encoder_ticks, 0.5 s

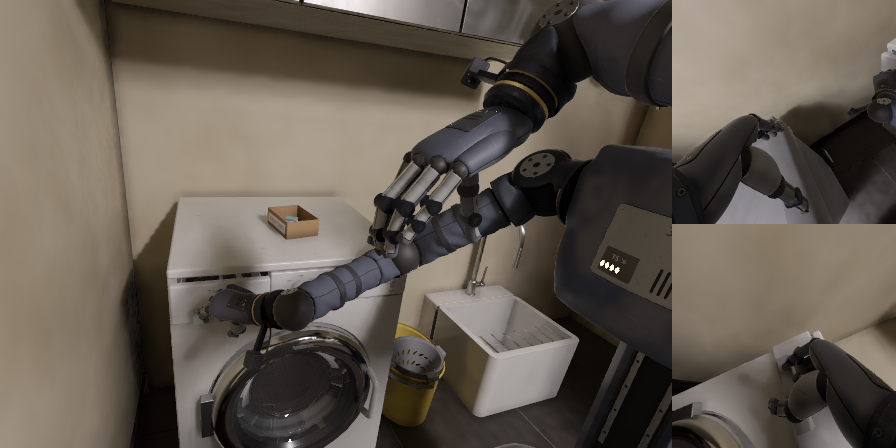R joints 42 29 -48 71 -20 -76 61, 679 -391 751, 14 -58 -80, 81 -40 43, 28, tips 15 17 124, 15 77 125, 7 43 74, -10 40 66, -21 39 59. L joints 114 17 -81 104 79 -97 85, 482 -17 1102, 0 0 -100, -100 0 0, 96, tips 15 12 123, 21 -106 124, 4 -106 125, -13 -107 122, -28 -104 102. Torso joints 608. Camera 704 274 1230, -35 -87 -34, -94 34 9
2522,2382,1504,2856,1823,1181,2738,28,15,17,124,15,77,125,7,43,74,-10,40,66,-21,39,59,3343,2243,1122,3232,2945,939,3018,96,15,12,123,21,-106,124,4,-106,125,-13,-107,122,-28,-104,102,608

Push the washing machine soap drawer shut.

2517,2407,1517,2849,1834,1212,2734,29,15,17,124,14,78,125,7,44,74,-10,40,66,-21,39,59,3342,2243,1121,3232,2944,939,3018,96,15,12,123,21,-106,124,4,-106,125,-13,-107,122,-28,-104,102,608
